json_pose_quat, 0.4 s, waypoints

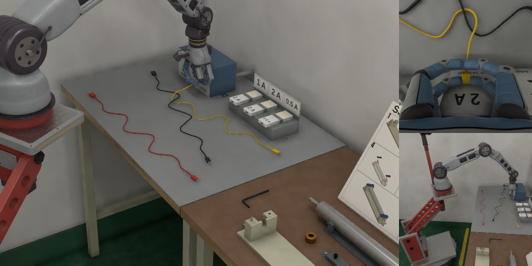R 888 -142 42, 2 -1 -100, 46 89 0, 0, tips 19 -11 129, 18 5 128, -18 15 130, -18 -13 130. Base. Camera -879 -1163 1096, 74 42 -52, 51 -86 2
{"arm": {"position": [0.888, -0.142, 0.042], "rotation": [0.009, 0.236, 0.972, -0.004], "gripper": 0.000, "thumb": [0.019, -0.011, 0.129], "index": [0.018, 0.005, 0.128], "middle": [-0.018, 0.015, 0.130], "ring": [-0.018, -0.013, 0.130]}, "base": [0.000, 0.000, 0.000]}

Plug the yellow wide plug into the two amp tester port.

{"arm": {"position": [0.893, -0.145, 0.046], "rotation": [0.007, 0.239, 0.971, -0.003], "gripper": 0.029, "thumb": [0.019, -0.021, 0.131], "index": [0.018, 0.023, 0.131], "middle": [-0.018, 0.025, 0.130], "ring": [-0.018, -0.026, 0.130]}}
